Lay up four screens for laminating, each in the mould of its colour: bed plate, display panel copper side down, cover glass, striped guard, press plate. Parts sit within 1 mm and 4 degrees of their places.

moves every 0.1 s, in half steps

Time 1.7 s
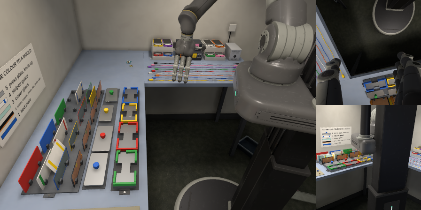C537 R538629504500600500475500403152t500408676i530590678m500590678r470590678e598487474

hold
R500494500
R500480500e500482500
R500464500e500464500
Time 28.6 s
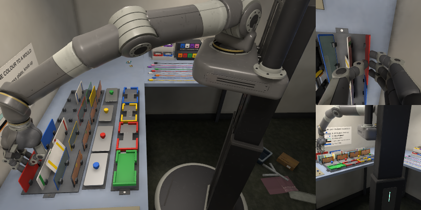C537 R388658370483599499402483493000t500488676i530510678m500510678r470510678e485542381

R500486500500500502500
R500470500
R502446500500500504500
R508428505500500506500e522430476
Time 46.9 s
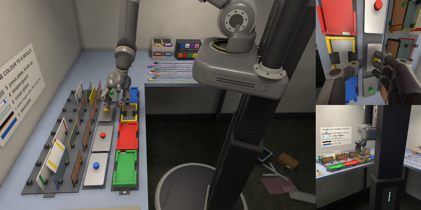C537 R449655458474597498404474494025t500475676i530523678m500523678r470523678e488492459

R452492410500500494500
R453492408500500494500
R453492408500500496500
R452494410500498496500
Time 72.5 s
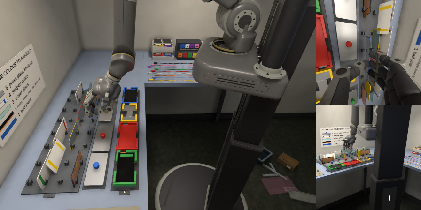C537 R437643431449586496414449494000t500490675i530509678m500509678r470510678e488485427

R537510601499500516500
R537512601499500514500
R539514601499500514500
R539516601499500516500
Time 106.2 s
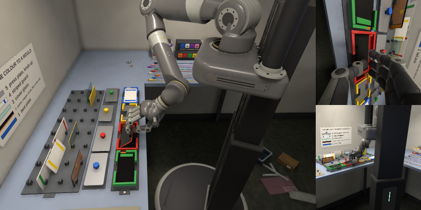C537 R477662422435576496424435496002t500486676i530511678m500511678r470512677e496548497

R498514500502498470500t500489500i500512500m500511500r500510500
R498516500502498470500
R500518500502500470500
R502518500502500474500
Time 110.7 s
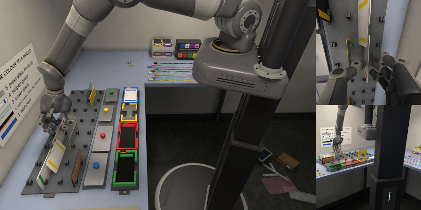C537 R398656415482598499402482493014t500481676i530518678m500518678r470515678e478517405

R500508500t500505500i500496500m500495500r500496500
R500506500t500505500i500496500m500496500r500495500
Rt500505500i500496500m500495500r500495500
Rt500505500i500496500m500495500
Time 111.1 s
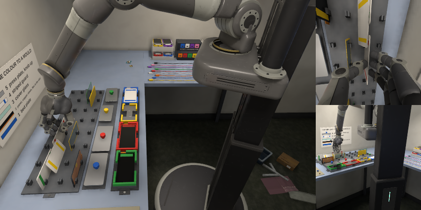C537 R398658415482598499402482493002t500487676i530513678m500513678r470510679e477518405

Rt500500499i500496500m500495500r500500499
Rt500499499i500496500m500495500r500500499
Rt500502499i500501500m500499500r500498499
Rt500507498i500500499m500499499r500496499
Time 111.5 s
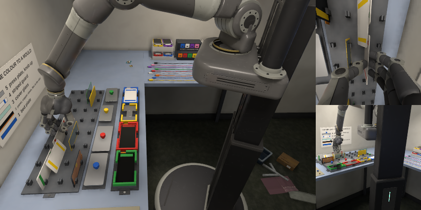C537 R398658415482598499402482493000t500486676i530510678m500509679r470510678e477518405

Rt500511496i500498498m500498498r500494498
Rt500512496i500496499m500496498r500493498
R500498502i500496499m500495498
R500486500t500510496
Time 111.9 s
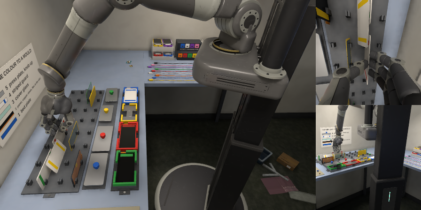C537 R398658415482598499402482493000t500489676i530510678m500510678r470509679e477518405

R500472500r500493497
R500448500
R502428500
R510418501500500502500
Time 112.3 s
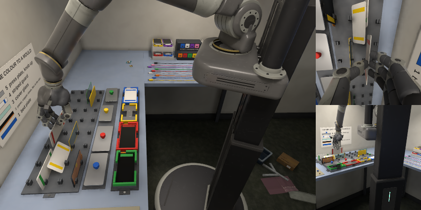C537 R398645415481598499402481493000t500489676i530510678m500510678r470508678e480510405

R524426504500500504500e530428496
R550456506497500512500e533424510
R574490507497500520500e530426534
R579506510498500522500e521436564
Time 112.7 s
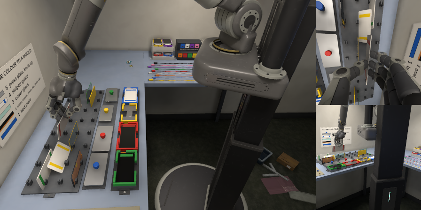C537 R410638416470595497405470493000t500489676i530511678m500510678r470508678e487493408

R568506509501500518500e510452589
R560508508501500514500e502470604
R556506504499500514500e500484606
R572508509499500518500e502494608
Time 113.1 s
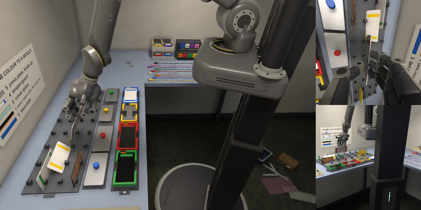C537 R424640417459591498409459494000t500489676i530511678m500510678r470508678e488485429

R582508508496500524500e499508600
R584512506496500526500e494524588
R584518506498500526500e485542573
R582522506498498524500
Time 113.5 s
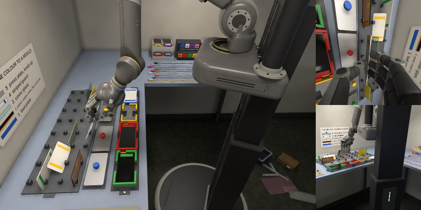C537 R442642419442582497418442494000t500489676i530511678m500510678r470508678e487490448

R582526508498498524500
R579530510498500524500
R578534508498500522500t500509496i500495498
R578536510499500520500
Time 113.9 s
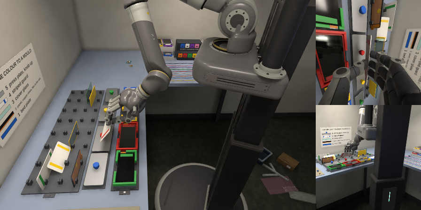C537 R459648420430571495429429495000t500489676i530510678m500510678r470508678e480508458

R579536510499500520500
R576534510501500518500
R569532511501500514500
R554524508501500508500
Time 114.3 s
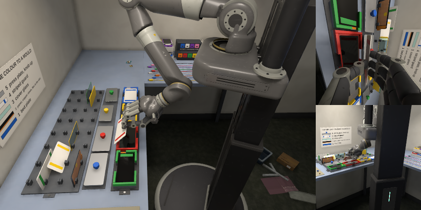C537 R473653421422563494437422496000t500489676i530510678m500510678r470508678e477535468

R536516505502500504500
R516510501
hold
R500502502
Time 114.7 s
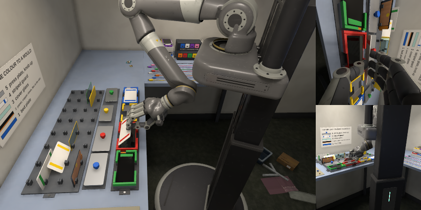C537 R477655421421561494439421496000t500489676i530510678m500510678r470508678e478543471

R502500502500500502500
hold
hold
hold
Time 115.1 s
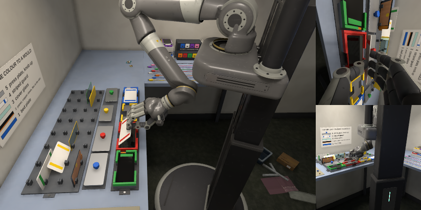C537 R477655422421561494440420496000t500489676i530510678m500510678r470508678e479544471

R500508500502498498500
R500514500504496496500
R498514500504496498500
R496512500
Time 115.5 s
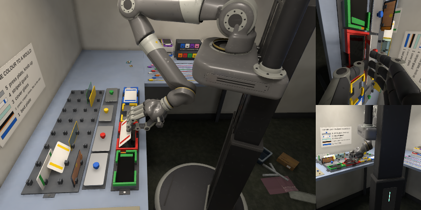C537 R477658421422562494439421492000t500489676i530510678m500510678r470508678e478544469

R496510500
R494506500
hold
Ri500494497
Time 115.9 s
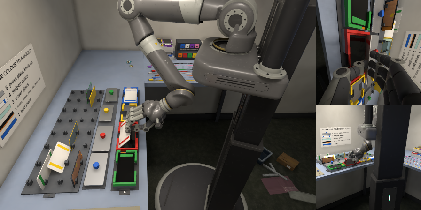C537 R476659421422562494439421492000t500489676i530510678m500510678r470508678e477544468

hold
hold
hold
R502502500500500494500t500504498i500497499m500498499r500497499
R504506500501500488500t500499500i500500501m500499500r500499500
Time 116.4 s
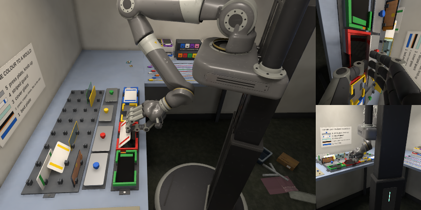C537 R477659422423564494436423492000t500488676i530510678m500510678r470508678e477543467

R506508500499502480500t500499500i500502500m500502500r500502500
R506510500500502474500t500498500i500503500m500503500r500503500
R502512500502502472500t500497500i500504500m500505500r500504500
R500512500502502470500t500492500i500508500m500508500r500509500
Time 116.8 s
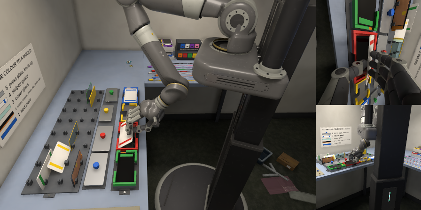C537 R478662422436577496423436493005t500485676i530514678m500513678r470512678e475531460

R498512500500502470500t500487499i500511500m500511500r500512500
R498514500500502470500t500490499i500508500
R500518502502502470500
R502520500502500472500t500498500
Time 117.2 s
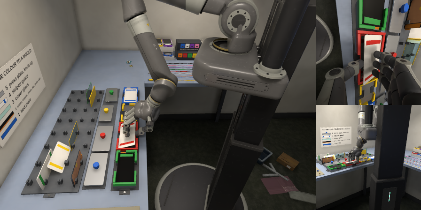C537 R478666422454589497411454494025t500474676i530523678m500523678r470523678e476517453

R504516500499500480500
R506512500
R506506502500500496500t500501500
R508500501
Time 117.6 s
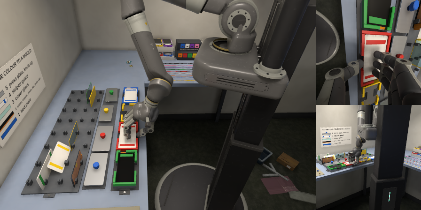C537 R479668422461592497408461493025t500474676i530523678m500523678r470523678e476515451

R508492501500500498500
R506482500500500496500
R498466504500500494500
R489454511500500494500
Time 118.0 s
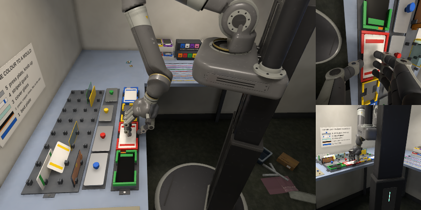C537 R480663422464593497407464493025t500475676i530523678m500523678r470523678e478509450

R467462540
R445476566500502500500
R432488581500502502500
R430492585500500504500
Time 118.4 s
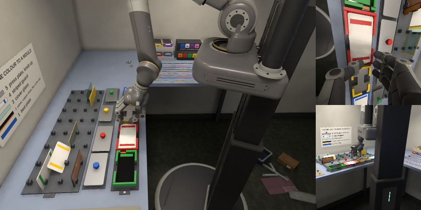C537 R468658437463593498407463494025t500475676i530523678m500523678r470523678e484498457

R432494583500500504500
R432494583500500504500
R430494583500500504500
R430494583500500506500
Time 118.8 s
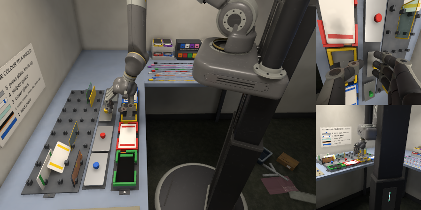C537 R452657455461592497408461494025t500475676i530523678m500523678r470523678e490496469

R432494583500500506500
R432494583500502504500
R432494583500502504500
R432494581500500506500
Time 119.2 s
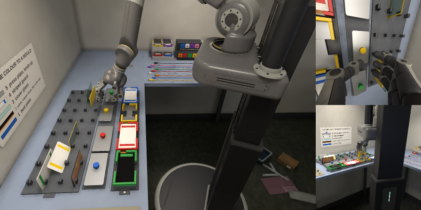C537 R437656473458591497410458495025t500475676i530523678m500523678r470523678e495498480

R432494581500500506500
R432494583
R434496577500500504500
R441502568500502506500
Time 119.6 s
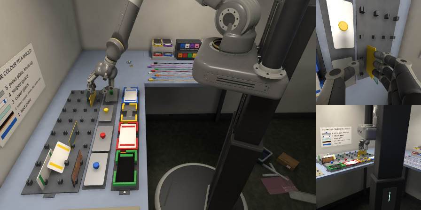C537 R422655491455589497411455495025t500475676i530523678m500523678r470523678e499505491

R454508547
R470514524
R487510507
R496504500
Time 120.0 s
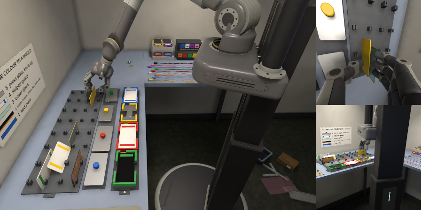C537 R417657496454589497411454495025t500475676i530523678m500523678r470523678e500511495

hold
hold
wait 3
Rr500499500
R500502500t500504499i500498499m500498499r500498499
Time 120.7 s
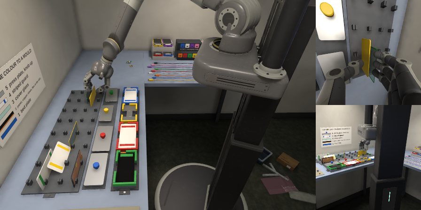C537 R416657496454589497411454495025t500475676i530523678m500523678r470523678e499511494

R500506500t500503500i500497500m500497500r500496500
R502508500t500502500i500499500m500499500r500499500
R500508500t500504499i500498500m500497500r500497500
R500508500t500501500i500501500m500500501r500499500
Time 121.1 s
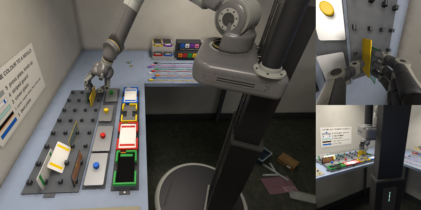C537 R417658496454589497411454495020t500478675i530521678m500521678r470520678e499512495

R500508498t500504499i500498500m500498500r500498500
R502508498t500500501m500498500
R506506500t500501500i500499500
R508502501t500499501i500499500
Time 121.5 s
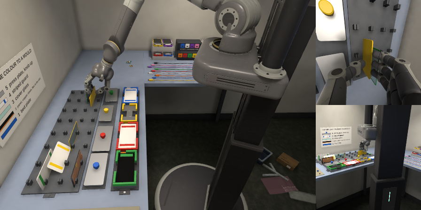C537 R417660496454589497411454495016t500480675i530519678m500519678r470519678e499513495

R508500501
R508502501
R504508500
R502512500
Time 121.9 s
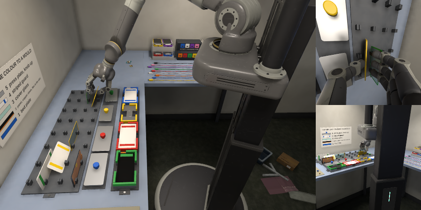C537 R418661496454589497411454495016t500479676i530519678m500519678r470519678e499514495

hold
hold
hold
hold
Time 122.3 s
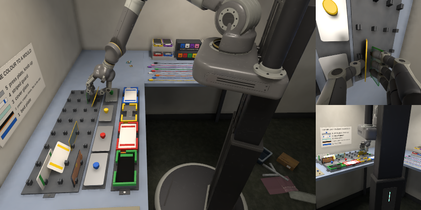C537 R419662496454589497411454495017t500479676i530519678m500519678r470519678e499514495

Rt500505500i500497501m500496500r500496500
Ri500496500m500495500r500495500
R500500500t500505500i500495500m500495500r500495500
Rt500505500i500495500m500495500r500495500
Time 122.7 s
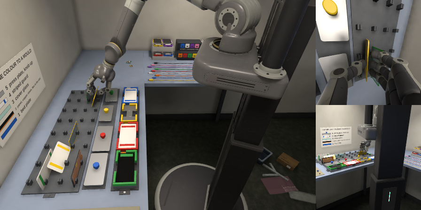C537 R418662496454589497411454495007t500483676i530515678m500514678r470514678e499514495

Rt500505500i500495500m500495500r500495500
Rt500505500i500495500m500495500r500495500
Rt500505500i500495500m500495500r500495500
Rt500501500i500499500m500499500r500499500
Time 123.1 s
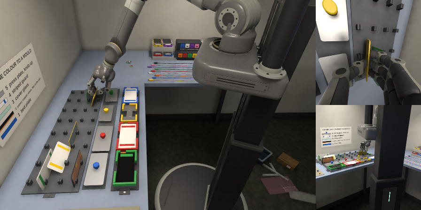C537 R418662496454589497411454495000t500487677i530510679m500510679r470509679e499514495

Rt500505498i500498499m500498499r500498499
Rt500510495i500497498m500496498r500496498
Rt500513494i500495497m500494497r500495497
Rt500512494
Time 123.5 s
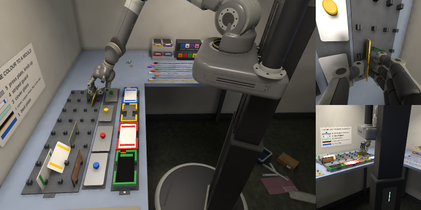C537 R418662496454589497411454495000t500488676i530510678m500510678r470509678e499514495

Rt500512495i500494498m500493498r500494498
hold
hold
R500488500
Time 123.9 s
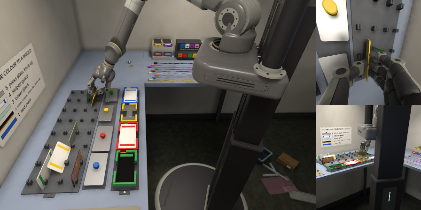C537 R419662496454589497411454495000t500488676i530510678m500509678r470509678e499514495

R500474500500500502500
R506452498500500506500
R517442491499498508500
R542456475499498514500
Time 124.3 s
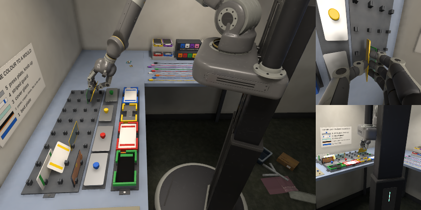C537 R420653495451587497413451495000t500488676i530510678m500509678r470509678e503507496

R571482457499500520500e548478532
R586500448498500522500e547500542
R588508446498498522500e547518548
R588512444499498520500e546532552
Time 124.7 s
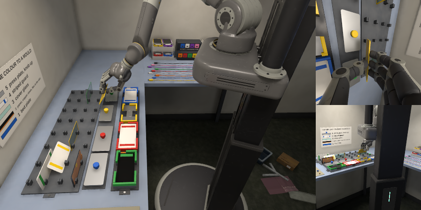C537 R439651483437577496423436495000t500488676i530510678m500509678r470509678e513505504

R588512444499498520500e546544552
R586510446498498522500
R586510448496500522500
R582512454497500518500
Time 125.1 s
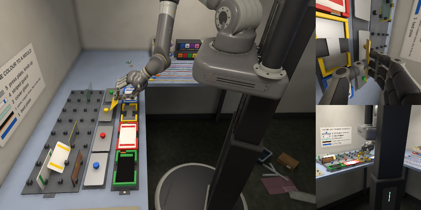C537 R458653472426567495433426496000t500488676i530510678m500509678r470509678e523516515

R575516459499498514500
R567518465499498510500
R558518472500500506500
R541516481500500504500
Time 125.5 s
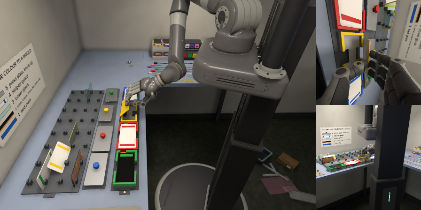C537 R471656465421562495439421495000t500488676i530510678m500509678r470509678e532529522

R527512488
R514506495498500502500
hold
hold
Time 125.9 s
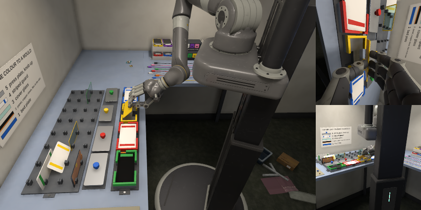C537 R474657464421560494440420496000t500488676i530510678m500509678r470509678e534534523

hold
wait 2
R500508500502498496500
R498518498502498494500
R496522498502498496500
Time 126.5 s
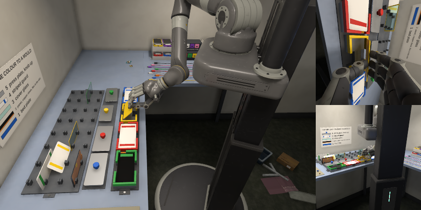C537 R474659464422562494438422495000t500488676i530510678m500509678r470509678e532534522

R496518500
R496512500
R494508500
Rm500493497
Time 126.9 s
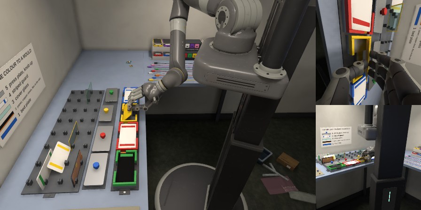C537 R473662464422563494438422494000t500488676i530510678m500509678r470509678e531536522

hold
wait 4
R498502498
hold
hold
